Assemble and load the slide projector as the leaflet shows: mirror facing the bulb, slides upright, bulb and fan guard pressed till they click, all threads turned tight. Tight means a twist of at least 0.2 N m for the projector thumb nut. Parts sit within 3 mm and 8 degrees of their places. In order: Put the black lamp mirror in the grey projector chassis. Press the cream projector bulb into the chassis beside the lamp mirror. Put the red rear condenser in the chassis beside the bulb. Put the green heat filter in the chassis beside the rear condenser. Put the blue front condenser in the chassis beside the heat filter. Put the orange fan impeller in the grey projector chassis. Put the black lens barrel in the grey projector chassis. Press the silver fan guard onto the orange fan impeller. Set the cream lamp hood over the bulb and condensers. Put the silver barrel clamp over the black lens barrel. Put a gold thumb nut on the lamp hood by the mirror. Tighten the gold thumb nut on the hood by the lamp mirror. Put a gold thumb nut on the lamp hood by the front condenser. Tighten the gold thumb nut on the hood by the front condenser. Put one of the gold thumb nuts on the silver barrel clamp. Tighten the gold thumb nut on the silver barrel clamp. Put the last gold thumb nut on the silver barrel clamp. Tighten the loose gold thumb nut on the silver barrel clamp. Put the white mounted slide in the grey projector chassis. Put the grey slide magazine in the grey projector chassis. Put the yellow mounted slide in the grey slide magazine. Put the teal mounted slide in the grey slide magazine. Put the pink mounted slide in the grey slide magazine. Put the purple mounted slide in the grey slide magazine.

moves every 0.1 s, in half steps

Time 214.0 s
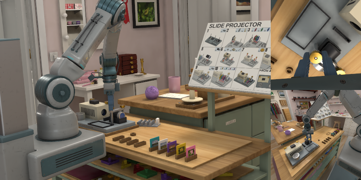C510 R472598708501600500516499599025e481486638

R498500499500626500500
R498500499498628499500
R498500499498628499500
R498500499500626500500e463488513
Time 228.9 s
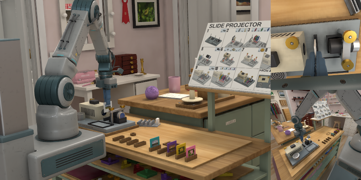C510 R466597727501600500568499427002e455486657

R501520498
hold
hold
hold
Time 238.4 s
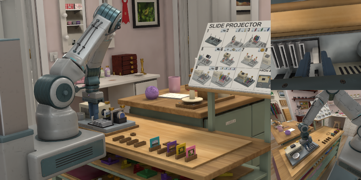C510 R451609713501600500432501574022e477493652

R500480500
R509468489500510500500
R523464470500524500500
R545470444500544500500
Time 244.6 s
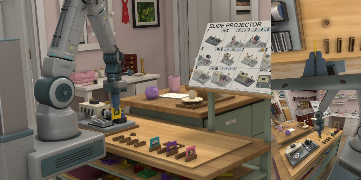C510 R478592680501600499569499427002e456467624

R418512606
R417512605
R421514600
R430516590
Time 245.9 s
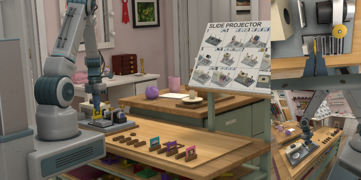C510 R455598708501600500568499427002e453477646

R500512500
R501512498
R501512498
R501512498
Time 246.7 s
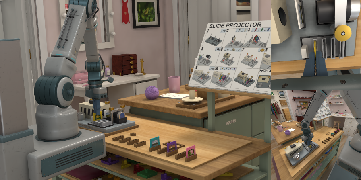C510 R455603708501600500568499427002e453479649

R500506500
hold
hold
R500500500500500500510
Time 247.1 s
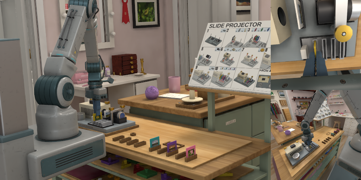C510 R455604708501600500568499427003e454479650

R500498500
R501486498
R505472494
R517466477
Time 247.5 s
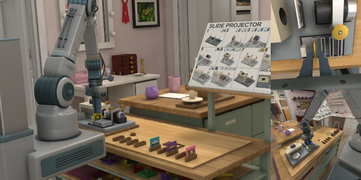C510 R456600707501600500568499427012e453478648

R532470456500500500503
R555482429
R572494406
R581504395
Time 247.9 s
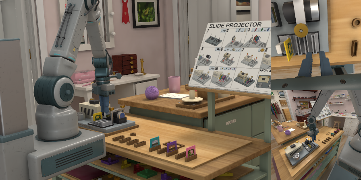C510 R468597692501600500568499427015e455472637

R582508391500500500504
R582508391
R582508391500500500504
R582506391
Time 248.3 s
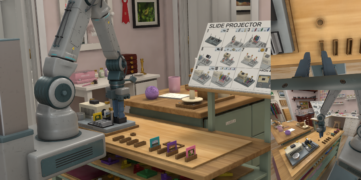C510 R484599669501600501568500427023e460469625

R580508392e531494445
R580508392e531498448
R582508394e530502449
R583506392e528504451
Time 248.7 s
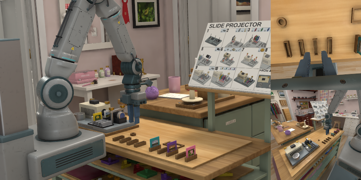C510 R501601647500600500568500427023e466468614

R580508392e533506452
R575510399e536508454
R568514411
R550516438
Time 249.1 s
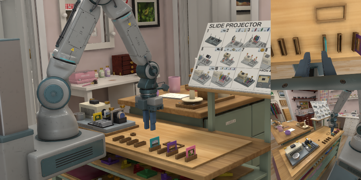C510 R516603627500600500568500427023e474470604

R529516462
R513510485498502499500
hold
hold
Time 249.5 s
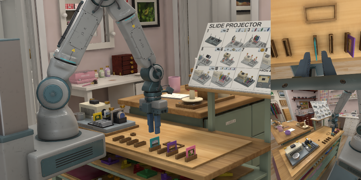C510 R518605624501600500568499426023e477471602

hold
R499514502
R499528502500498500500
R500536500
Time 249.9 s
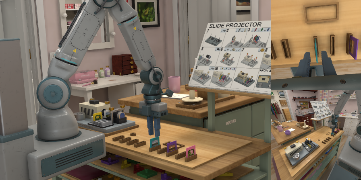C510 R518608624501600499568499427023e479473603

R500534500
R498524499
R500512500500500500477
hold
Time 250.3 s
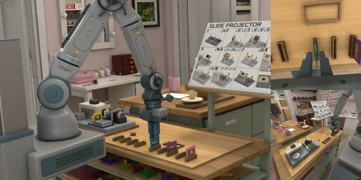C510 R518613624500600499568499427003e483475605

hold
hold
R500498500
R500486500
R497472503
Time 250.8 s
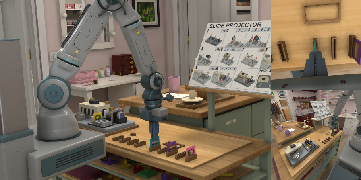C510 R518612624501600499568499427002e482475605

R490456512
R480450527
R458456553
R441468579
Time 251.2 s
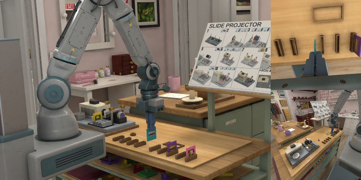C510 R514603629501600500568499427002e473470605

R427478598
R421482606
R418484606
R418486606
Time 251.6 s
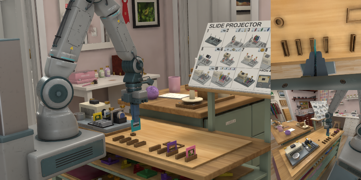C510 R498598651501600499568499427002e464467614

R420486608
R421486609
R421488609e485510545
R420492608
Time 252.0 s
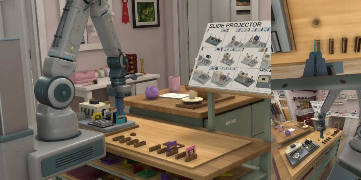C510 R482596673501600500568499427002e459468623

R418498609
R418500609
R425504601
R435508589
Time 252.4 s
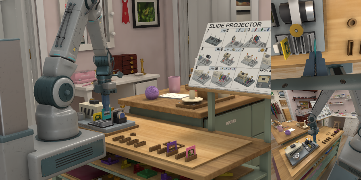C510 R466596695501600500568499427002e456472636

R454512563
R472512536
R488508514
hold
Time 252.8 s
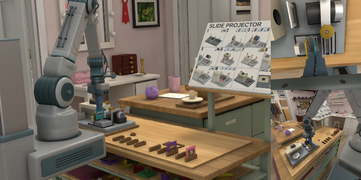C510 R459598704501600500568499427002e454476643

hold
hold
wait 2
R501504498
R501508498
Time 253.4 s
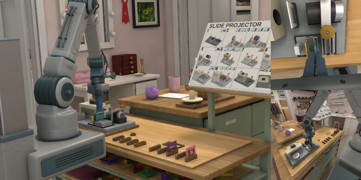C510 R459598704501600500568500427002e455476643

R501512498
R500512500
R500512500
R500512500
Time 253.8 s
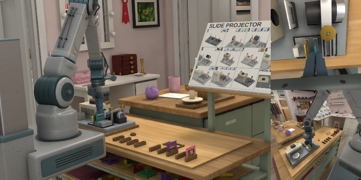C510 R459601704501600500568500427002e455477645

R500512500
R500512500
R500512500
R500512500
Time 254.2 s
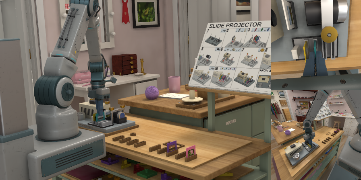C510 R459603704501600500568500427002e455478646

hold
hold
R500500500498500499510
R500496500
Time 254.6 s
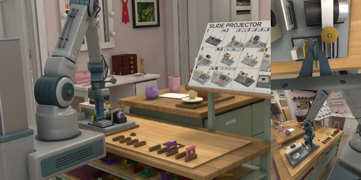C510 R459604704501600500568499427012e455478647

R500486500500500500500
R504476495
R517468480
R531466460
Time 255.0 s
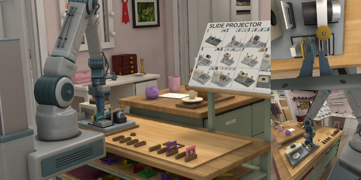C510 R461599702501600500568499427012e455476644

R554478433500500500503
R570492410
R582502397
R583504395
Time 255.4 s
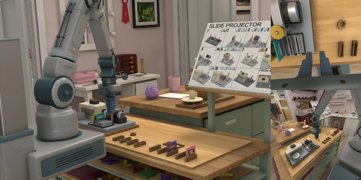C510 R475597683501600500568499427015e458471632

R585506393e529488441
R585506393498500499503
R585506393
R583506395500500500503
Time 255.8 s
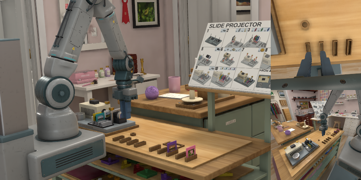C510 R493599661501600500568499427021e463468620

R583506395
R585504393
R585504393
R585506393497500500503
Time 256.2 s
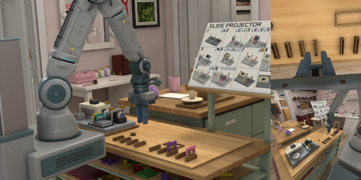C510 R510600639501600500568500427024e469468610

R586506395
R585506396
R586506395
R585506393
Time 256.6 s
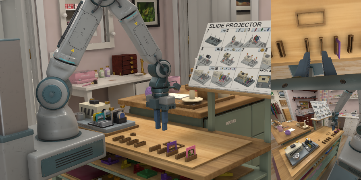C510 R527601618500600499568499427024e477471600

R585504393
R583506395e540526440
R577510403
R568512416
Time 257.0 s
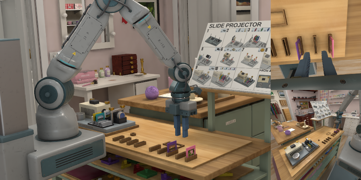C510 R544602596500600499568499427024e485477588

R548514443
R527514468
R512510486
hold
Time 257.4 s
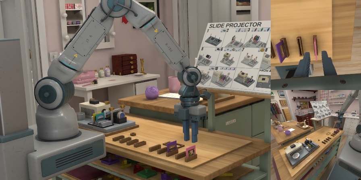C510 R549605590500600498568499427024e490481584

hold
hold
hold
R499514502501502498500
R499528502
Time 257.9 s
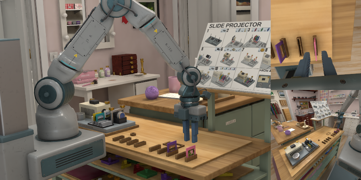C510 R549606590501600498568499427024e490481584

R499536502
R500534500
R499524502
R500512500500498500476
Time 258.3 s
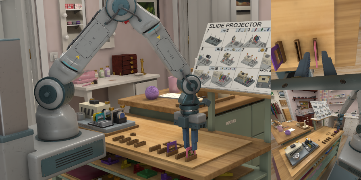C510 R549612590501600499568499426024e494484584

hold
R500500500
hold
R500498500
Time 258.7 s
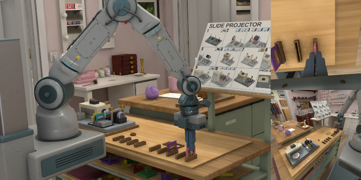C510 R549613590501600499568499427002e494485584

R500488500
R499474502
R491454511
R482442524
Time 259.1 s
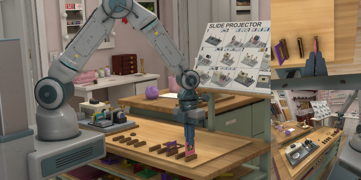C510 R548606592501600499568498427002e491482584

R460442550
R441450573
R428462591
R421472600
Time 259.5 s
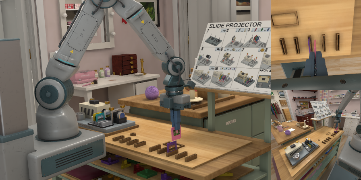C510 R536597607501600499568498427002e480473592

R418486603
R415494604
R414500605
R415500607
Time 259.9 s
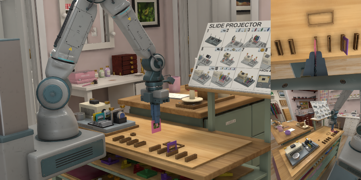C510 R518595629501600499568498427002e470468602

R415500607
R415500607
R415500607e479498537
R417500605
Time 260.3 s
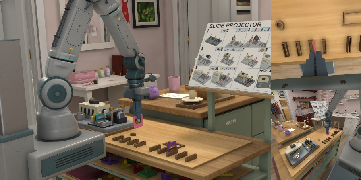C510 R501595651501600499568498427002e465467611

R417500605
R415500607
R415500607
R417500605
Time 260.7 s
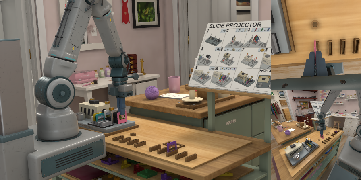C510 R484595673501600499568498427002e461468621

R418500606502502501500
R418500606
R422504599
R432508587
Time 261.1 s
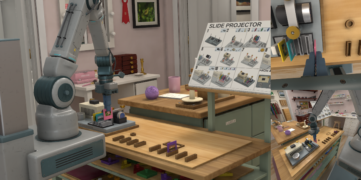C510 R467596694501600500567499426002e458472634

R453512559
R474512533
R491508511
hold
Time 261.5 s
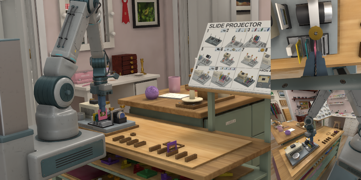C510 R462598701501600500568499426002e457475640

R500500500
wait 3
R500502500
R501508498500498500500
R501510498
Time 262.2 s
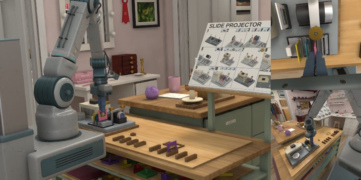C510 R462599701501600500568499427002e457475641

R501512498
R500512500
R500512500
R500512500
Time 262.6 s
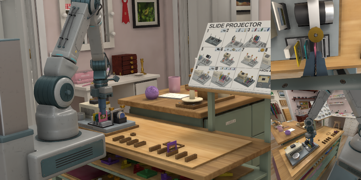C510 R462601701501600500568499427002e458476642

R500512500
R500512500
R500512500
R500510497
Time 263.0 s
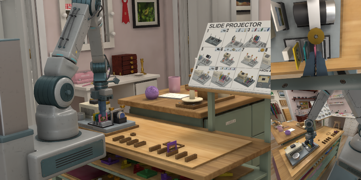C510 R462604701501600500568499427002e458477644

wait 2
R500502500
hold
R500502500500500500510
R500500500
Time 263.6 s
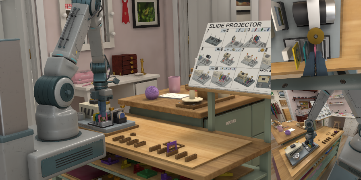C510 R462604700501600500568499427002e458477644

R500494500
R501482498
R506472492
R519468474
